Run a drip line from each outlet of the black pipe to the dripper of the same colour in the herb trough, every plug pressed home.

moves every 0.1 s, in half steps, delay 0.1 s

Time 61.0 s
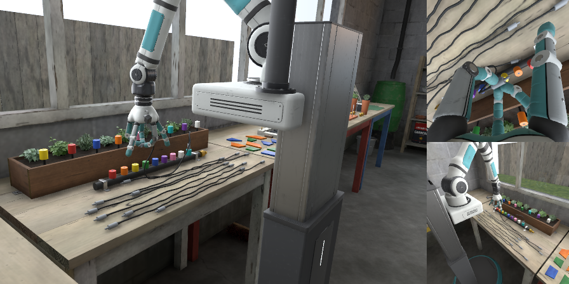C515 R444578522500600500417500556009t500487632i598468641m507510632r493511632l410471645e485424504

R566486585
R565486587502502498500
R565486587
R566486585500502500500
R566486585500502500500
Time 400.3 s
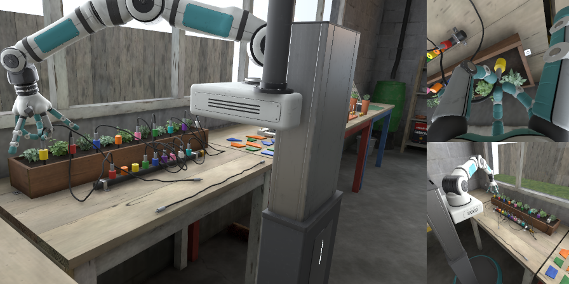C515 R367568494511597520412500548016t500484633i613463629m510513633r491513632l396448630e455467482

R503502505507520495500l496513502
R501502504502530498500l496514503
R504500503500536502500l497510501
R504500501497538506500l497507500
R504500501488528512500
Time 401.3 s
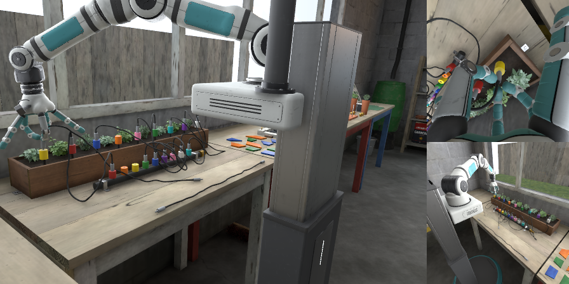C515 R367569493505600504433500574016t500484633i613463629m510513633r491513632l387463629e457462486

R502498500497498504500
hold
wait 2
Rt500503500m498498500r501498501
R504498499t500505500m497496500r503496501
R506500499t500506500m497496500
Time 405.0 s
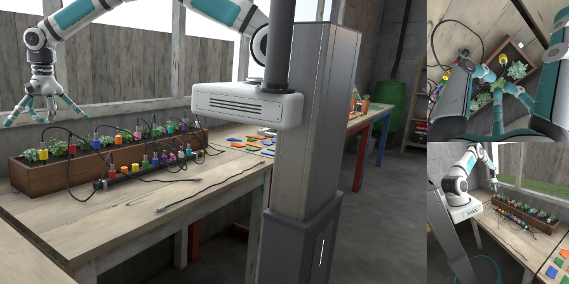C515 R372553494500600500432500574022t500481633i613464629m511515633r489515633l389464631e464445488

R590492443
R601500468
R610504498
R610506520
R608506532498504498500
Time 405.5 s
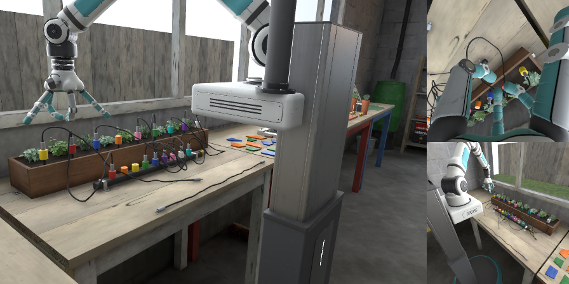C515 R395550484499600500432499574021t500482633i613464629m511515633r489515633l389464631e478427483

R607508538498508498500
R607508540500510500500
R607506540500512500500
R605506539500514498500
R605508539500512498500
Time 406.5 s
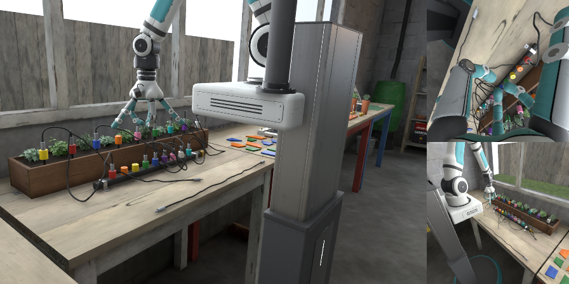C515 R450557505499600499448500585021t500482633i613464629m511515633r489515633l389464631e505409491

R587540557502512500500
R585544558500512500500
R583546560500512498500
R581548559502512498500
R581550557502514500500
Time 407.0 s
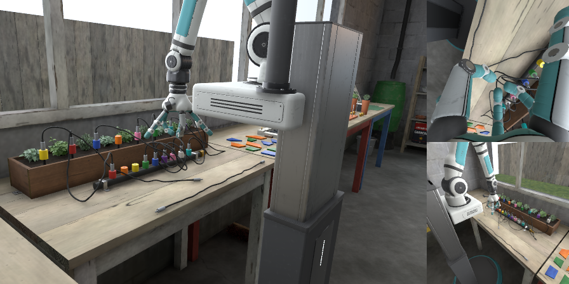C515 R473568520500600499458501591021t500482633i613464629m511515633r489515633l389464631e506410502

R580558553500514500500
R575568548500512500500
R562576540504508501500
R548578527504506501500
R534574512
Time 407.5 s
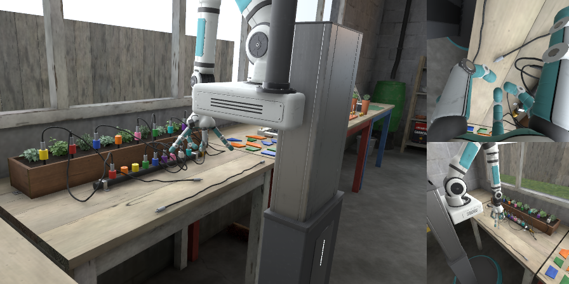C515 R493585533500600500468500595021t500482633i613464629m511515633r489515633l389464631e502421524

R526564505498500500500
R516548503
R510534502
R506518499
hold
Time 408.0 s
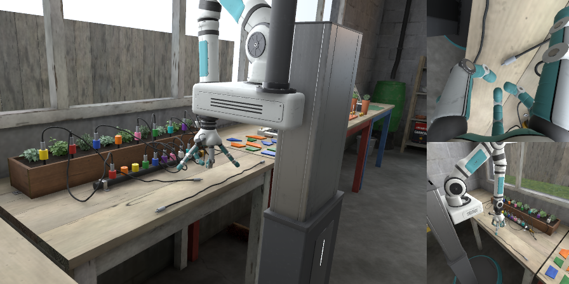C515 R498600536500600499469501595021t500482633i613464629m511515633r489515633l389464631e497436538

hold
hold
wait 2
R500500500
hold
hold
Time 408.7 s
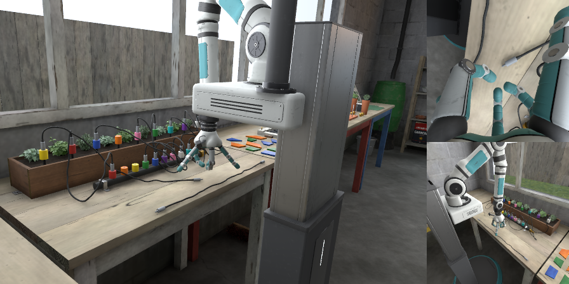C515 R498601536500600500469500595021t500482633i613464629m511515633r489515633l389464631e497437538

hold
R492506497500502500500
R483516495500504500500
R475524491500506500500
R471528491502506500500
R473530491502506500500
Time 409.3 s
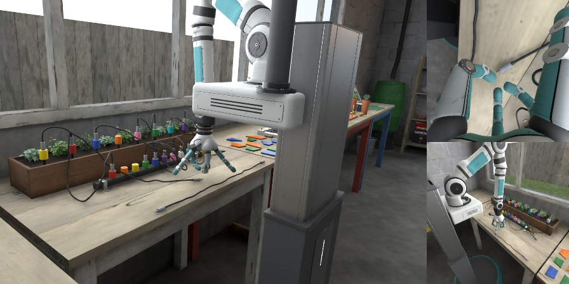C515 R494605534500600500472500596021t500482633i613464629m511515633r489515633l389464631e493440538

R479528492500506500500
R487524496
R494522497500504502500
R498518500
R502514500m499500500
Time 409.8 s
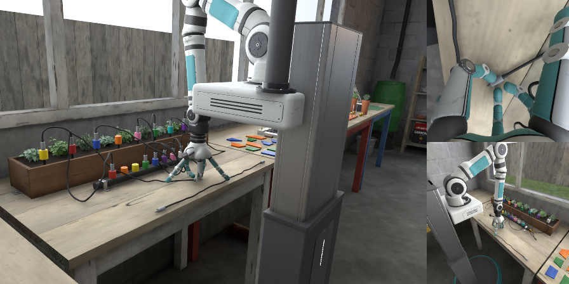C515 R489612533500600500476500597021t500482633i613464629m511515633r489515633l389464631e485447537

R502506500
hold
hold
Rt500504500m498497500r502497500
Rt500505500m497496500r503496500
Rt500505500m497496500r503496500
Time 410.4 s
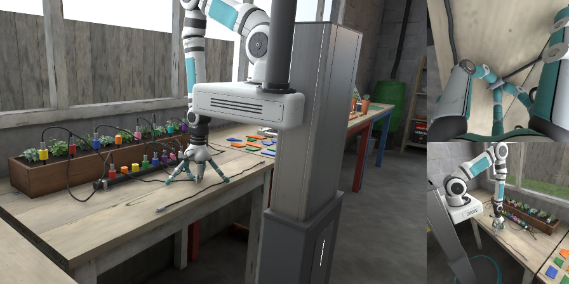C515 R489614533500600500477500597018t500483633i613464629m510514633r490514633l389464631e485449538

Rt500505500m497495500r503496500
Rt500501499m500499499r500499499
Rt500504497i498500501m498496497r502497497l499500499
Rt500508494i495501504m496494495r504494495l502501502
Rt500511493i494502505m494492494r506492494l506502505
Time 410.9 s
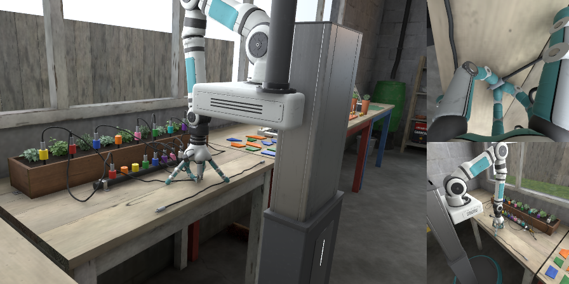C515 R489614533500600500476500597012t500486633i612464630m508511633r492512632l389464631e485449538

Rt500510493i494502505l507502506
Ri494502505l507502506
Ri494502505l506502505
Ri494502504
R502492500i494502504l505502504
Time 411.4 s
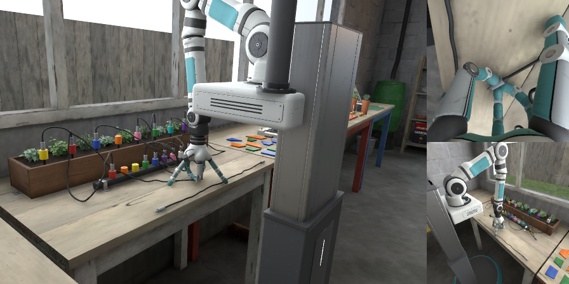C515 R489613533500600500476500597010t500488632i605466636m507511633r493511633l395466636e485449538

R502476500i494502504
R502456500i494502504l503501502
R502436500i493502504
R500420502498498498500i493502504
R496406501495494495500i493502504l502500501
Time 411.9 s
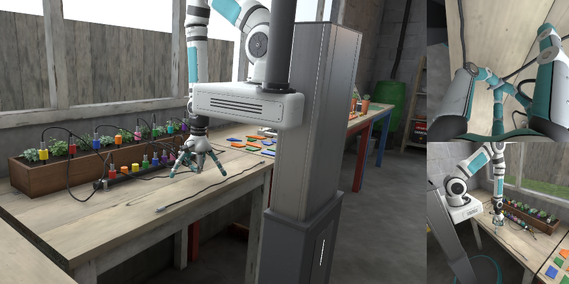C515 R489603533500600500476500597010t500488632i596469642m507511633r493511633l400468640e488440534

R485398503496492497500
R475398506502492502500i496501502l503501502
R462404507503492505500
R450410507502490502500
R439414509500490500500
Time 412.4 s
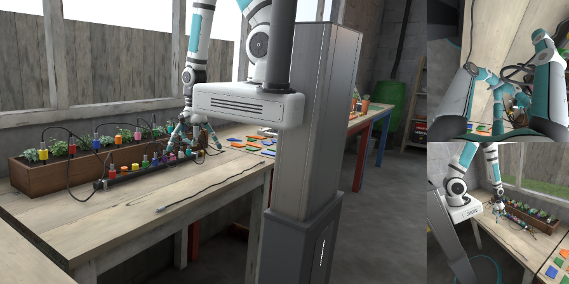C515 R482577534500600500469500595010t500488632i590471645m507511633r493511633l403469642e502418518

R433420510500492500500
R426428515500492500500
R419440518500490500500
R411454522500490500500
R406468526500492500500
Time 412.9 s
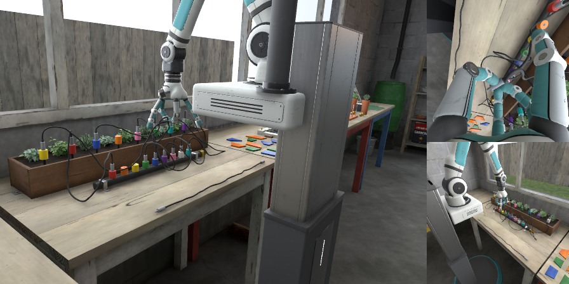C515 R462558538500600501461500592009t500488632i589471645m507511633r493511633l403469642e508410505

R404480527500492502500
R401486529500492502500
R403492531500490502500
R403498533500490502500
R410510538500492502500
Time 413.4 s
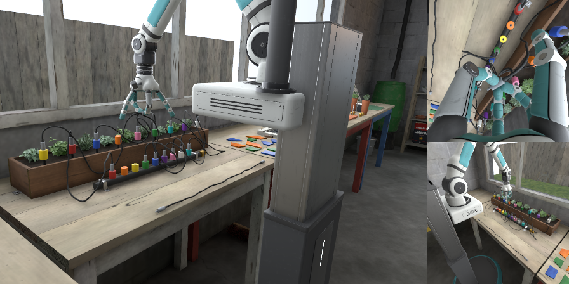C515 R435554545500600500454500589009t500488632i589471645m507511633r493511633l403469642e497416508

R417524542500492500500
R436546539500492500500
R460566527500492502500
R483574513502494502500
R495566505502496502500
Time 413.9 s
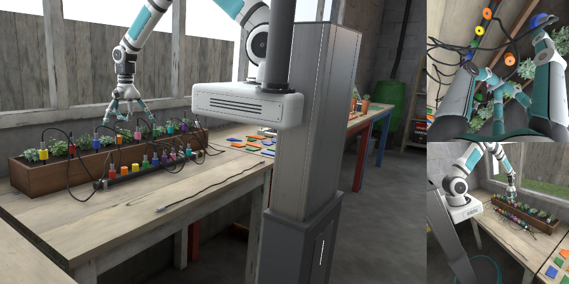C515 R418566554501600500447501585009t500488632i589471645m507511633r493511633l403469642e483432516

R500552500
R504538501
R504524501
hold
hold
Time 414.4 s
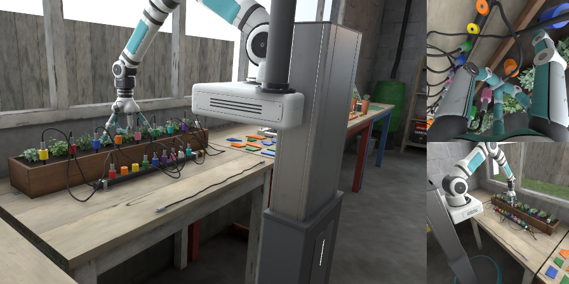C515 R417577555500600500446500584009t500488632i589471645m507511633r493511633l403469642e477440519

hold
hold
hold
hold
R504508501
R504518499500502502500
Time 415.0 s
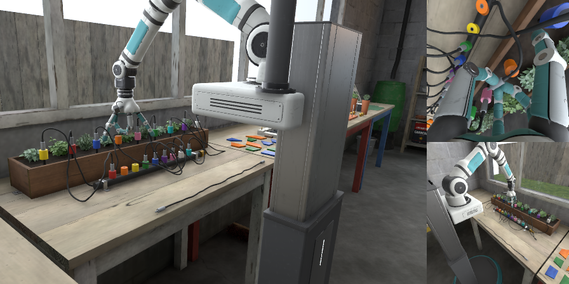C515 R417577555500600500446500584009t500488632i589471645m507511633r493511633l403469642e477440519

R502520498
R500518498t500507495m496493495
R498518498r503493494
R497516495
R496512497
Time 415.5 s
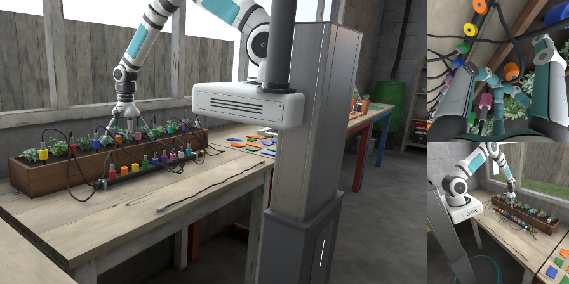C515 R417581554499600500447500585010t500488632i589471645m506511632r494512633l403469642e476442520

R498504498
R502480500
R506452501
R509422494495500505500
R511408482492500511500
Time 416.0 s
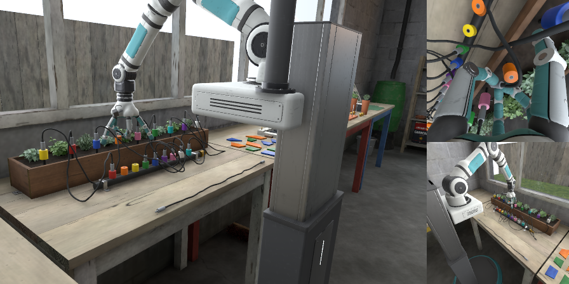C515 R416579554499600500447500585010t500488632i589471645m506511633r493512633l403469642e477441519

R511406461489500516500
R513420439486500520500
R515454415486500522500
R520490402486498522500
R523524409486498522500
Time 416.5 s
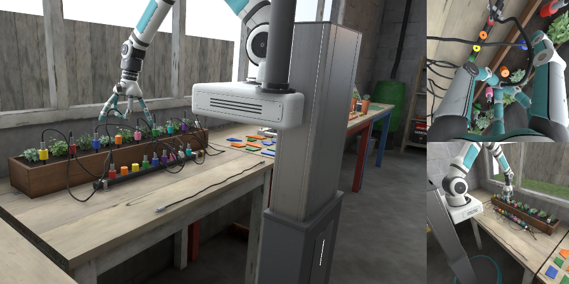C515 R418559541484598491447500585010t500488632i588471646m506511633r493512633l403469642e490423512

R522542425486500520500
R519560453487500518500
R516574481487500518500
R514582501487500518500
R516580513488500520500
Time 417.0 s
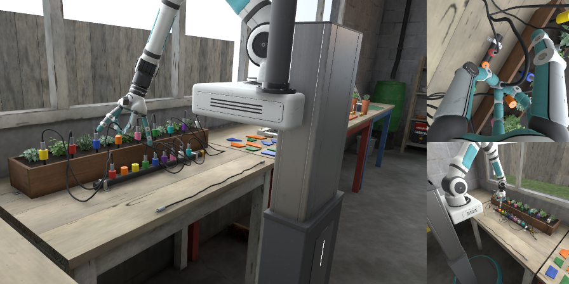C515 R423571524468592479447500585010t500488632i589471645m506511633r493512633l403469642e487425512

R520572522488500522500
R523558529486500524500
R521544528488500522500
R518532524491500519500
R511520516494500513500
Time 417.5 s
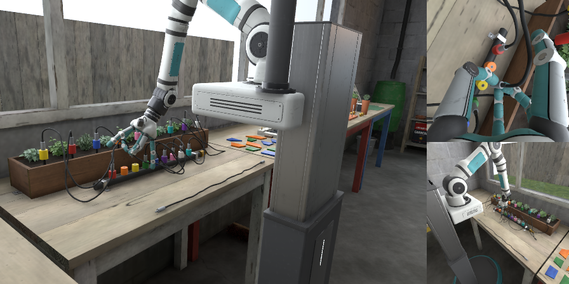C515 R427589529451582469447501585010t500488632i589471645m506511633r493512633l403469642e483441528

R507508507497500508500
hold
hold
R502498500
hold
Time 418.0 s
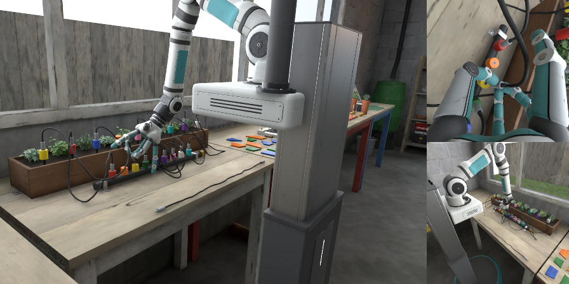C515 R428592531446577466447500585010t500488632i589471645m506511633r493512633l403469642e483445533

hold
R506506499
R508514499502500500500
R506516501
R504512501502500502500m497493495r503493495
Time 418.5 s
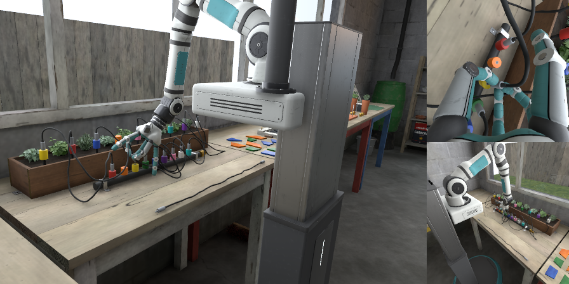C515 R428594531446578467447499585010t500488632i589471645m506511633r493512633l403469642e483447534

R502508500
R502506500500500500500
R506504501503500496500
R508502503506500491500
R509500504506500489500
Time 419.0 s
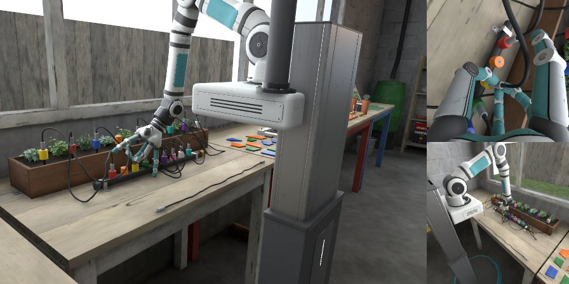C515 R429596531447579468446498584010t500488632i589471645m506511633r494512633l403469642e482448534

R509500506506500491500
R509500506503500494500
hold
R506500503500500498500
hold
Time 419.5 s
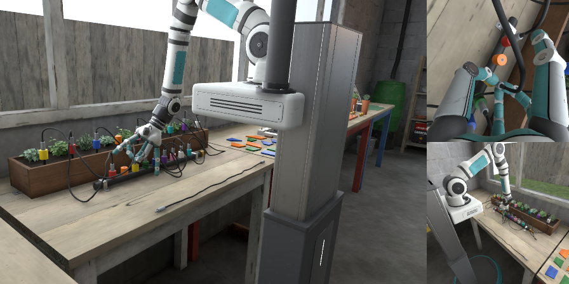C515 R430596532452582471446499584010t500488632i589471645m507511633r494512633l404469642e482446532

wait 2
R504502501t500508494r503492494
Rt500510492m495491493r505490492
R504504501t500511492
R502508500
R502510500
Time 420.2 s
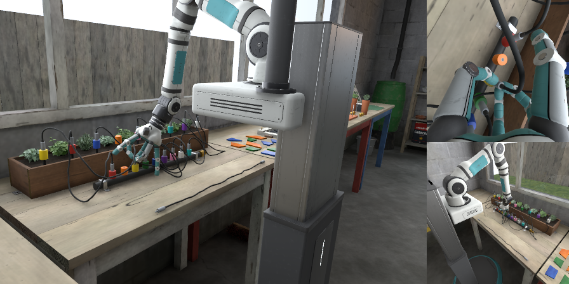C515 R430596532452583471446499584010t500488632i589471645m507510632r494512633l404469642e482446532

R502510500
hold
hold
hold
R502502498508492489500t500510492i503499499m494492493r503491493l499499499
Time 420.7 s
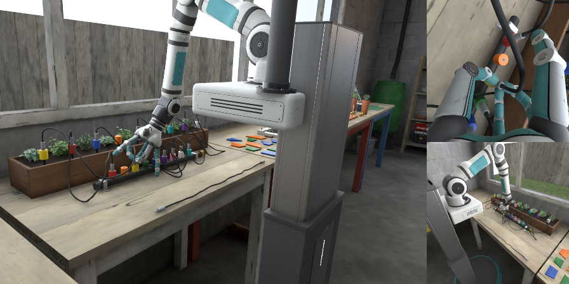C515 R430597532452583471446499584010t500488632i589471645m507510632r494512633l404469642e481447532

R502498498516486479500t500505496i512497494m497496496r501495496l492497494
R502494498521482475500t500499499i513496492m501501499r497499499l488496491
R504490499523482476500t500496500i519494487m503503501r496501500
R502488498520482477500i519492485l488497490
R500486498518482479500t500497500i516491486m502502501l488497489
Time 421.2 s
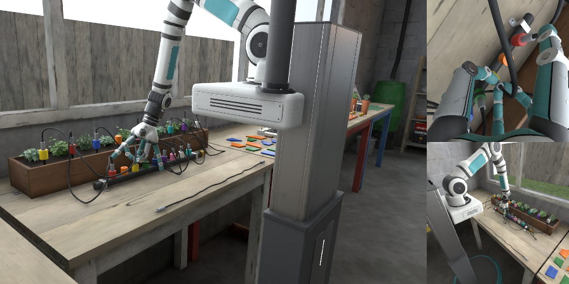C515 R431596532469593478437497577012t500486632i600470640m508511632r492511632l395466636e479443525

R501488496518482479500t500499500i515491486m502502500l489497490
R503488494518484479500i515490484l492498492
R500488498520484481500t500501500i503498497m501502500
R502488502520484481500i498501502m501501501
R502488502518484479500i496503505l498500498
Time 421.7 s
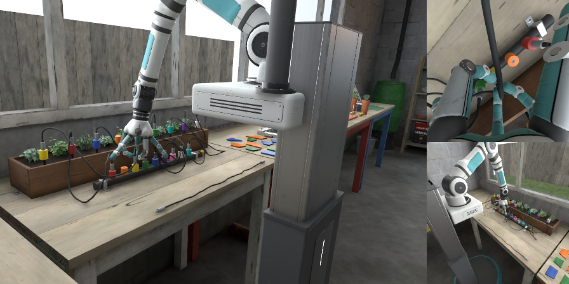C515 R431594532489599490426498567017t500483633i618461624m510513632r490513632l384462626e476439517

R504490503513490484500i497502504l499500499
hold
R504498501502498498500l501501501
Rl501501502
hold
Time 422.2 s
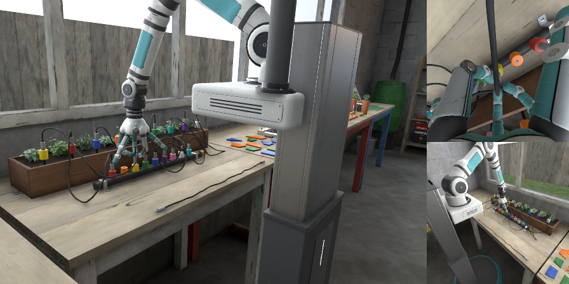C515 R431592532500600500421500561017t500484632i613463629m510514633r490513632l384462626e474439513

Rm500499500l501501502
Rm499499500l502501502
Rl503501503
hold
Rl499500499
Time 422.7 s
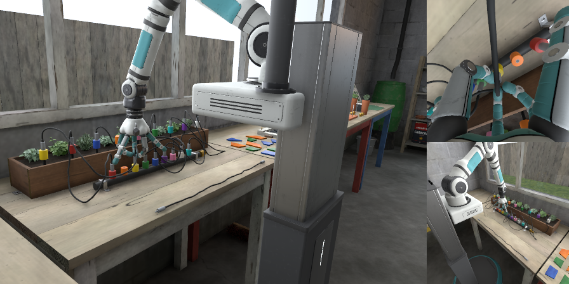C515 R431592532500600500421500561016t500484632i613463629m510513633r490513632l388464630e474439513

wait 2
Rt500502500m498498500r501498500
Rt500505500m497496500r503496500l498500498
R502500500m497496500
Rt500505500m497495500r503496500
Rm497495499r503496500
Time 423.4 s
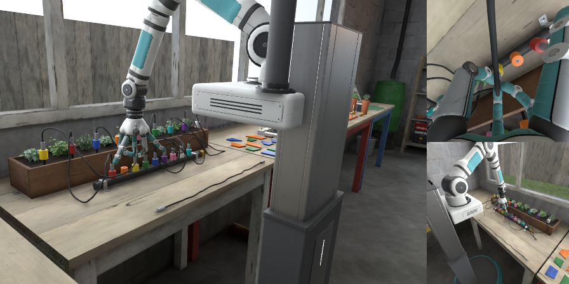C515 R431592532500600500421500561009t500488633i613463629m507510633r492510633l389464631e474439513

Rt500499500m499499499r503496500
Rt500501499m498498498r502499499
Rt500505497i498501502m496495495r503497496l499500499
Ri497501503r503497496
Ri496501503l500501500
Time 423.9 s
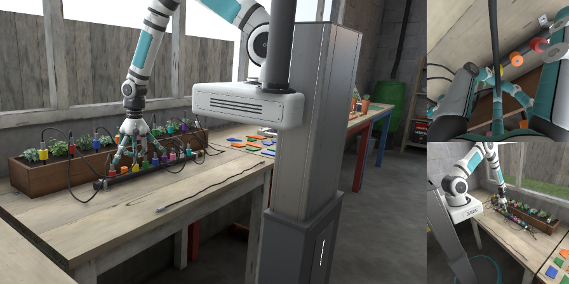C515 R431592532500600500421500561006t500489632i613463629m507509634r493508634l390464632e474439513

Ri497501503
R504502501m495495495l499500499
R504504501t500505497i496501503m495494495r504496496l499500499
R504508501i498501501r504495495
R504514499t500506496m494493494
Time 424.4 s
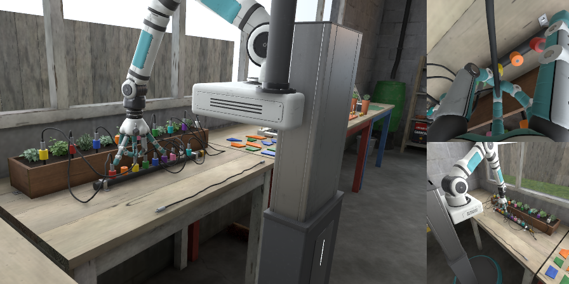C515 R431592532500600500421500561005t500490632i609465633m507509634r493508633l394465635e474439513

R507520497t500506496i497501502r505494494l498499498
R509524497
R509522497t500507496m493492493r506493494l498500498
Ri497501502m493491493r506493494l498500498
hold
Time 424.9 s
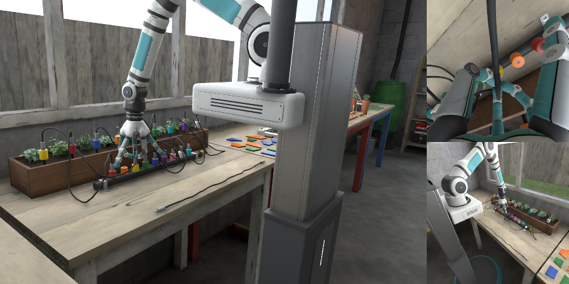C515 R431594532499600500421499561006t500490631i604466636m508509633r493509633l396465637e473441513

Rt500508495i497501502r507492493l497500498
Rt500509494m492490492
Ri498501502r507491492l497500498
hold
Rt500510493i498501502m491489491r508490491l499500499
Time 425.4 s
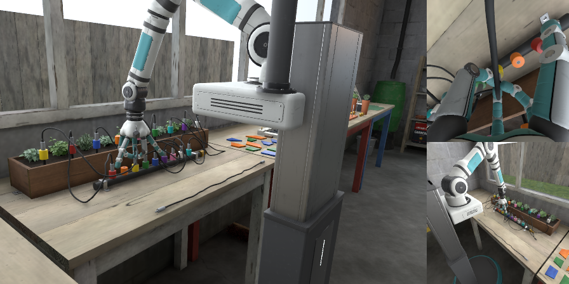C515 R431594532499600500421499561006t500490630i601467638m508509633r493509633l396466637e473441513

hold
R506512499
R504506499t500505496i504499497m495494494r505495494l495499496
R504500501t500496500i510497493m500501498r499502498l491498493
Rt500491502i513495489m503505499r497506499l490497492
R504494501498500500500t500491502m504506499r496507500l490497492
